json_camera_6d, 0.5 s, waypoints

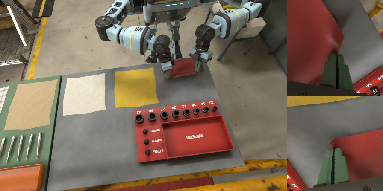R 143 -114 839, 27 62 74, -10 -75 66, 2. L 319 -155 846, 10 71 69, 62 50 -61, 2. Base. Camera 775, -6 -41 -91
{"right": {"position": [0.143, -0.114, 0.839], "rotation": [-0.958, 0.252, 0.138, -0.101, -0.745, 0.659], "gripper": 0.002}, "left": {"position": [0.319, -0.155, 0.846], "rotation": [0.780, -0.488, 0.392, 0.618, 0.502, -0.605], "gripper": 0.002}, "base": [0.000, 0.000, 0.000]}

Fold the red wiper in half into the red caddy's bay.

{"right": {"position": [0.151, -0.057, 0.817], "rotation": [-0.957, 0.259, 0.130, -0.100, -0.716, 0.691], "gripper": 0.000}, "left": {"position": [0.327, -0.101, 0.825], "rotation": [0.786, -0.485, 0.384, 0.606, 0.478, -0.636], "gripper": 0.000}, "base": [0.000, 0.000, 0.000]}
